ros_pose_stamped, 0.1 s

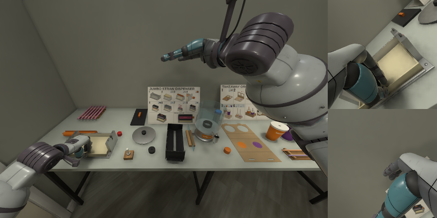R 655 -185 535, 67 70 -25, 72 -69 -3, 119, tips 21 -14 152, 30 130 154, 6 130 155. L 725 293 48, 25 11 -96, -93 30 -21, 5, tips 21 -45 152, 28 -70 154, 6 -71 154. Base. Camera 230 -24 588, 81 -23 -54, -27 -96 0
right_pose: {position: {x: 0.6549, y: -0.1854, z: 0.5349}, orientation: {x: -0.730, y: -0.302, z: -0.559, w: 0.250}}
right_gripper: {position: 0.1190}
right_thumb: {thumb_x: 0.0213, thumb_y: -0.0135, thumb_z: 0.1519}
right_index: {index_x: 0.0299, index_y: 0.1296, index_z: 0.1536}
right_middle: {middle_x: 0.0057, middle_y: 0.1302, middle_z: 0.1545}
left_pose: {position: {x: 0.7250, y: 0.2929, z: 0.0482}, orientation: {x: -0.592, y: 0.794, z: -0.032, w: 0.137}}
left_gripper: {position: 0.0050}
left_thumb: {thumb_x: 0.0213, thumb_y: -0.0448, thumb_z: 0.1519}
left_index: {index_x: 0.0276, index_y: -0.0697, index_z: 0.1539}
left_middle: {middle_x: 0.0063, middle_y: -0.0706, middle_z: 0.1537}
base: {forward: 0.0000, left: 0.0000, turn_left: 0.000}

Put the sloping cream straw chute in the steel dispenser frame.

right_pose: {position: {x: 0.6545, y: -0.1856, z: 0.5350}, orientation: {x: -0.730, y: -0.302, z: -0.559, w: 0.250}}
right_thumb: {thumb_x: 0.0212, thumb_y: -0.0135, thumb_z: 0.1519}
left_pose: {position: {x: 0.7311, y: 0.2977, z: 0.0804}, orientation: {x: -0.592, y: 0.794, z: -0.032, w: 0.137}}
left_gripper: {position: 0.0258}
left_thumb: {thumb_x: 0.0213, thumb_y: -0.0329, thumb_z: 0.1530}
left_index: {index_x: 0.0292, index_y: -0.0817, index_z: 0.1540}
left_middle: {middle_x: 0.0058, middle_y: -0.0814, middle_z: 0.1543}
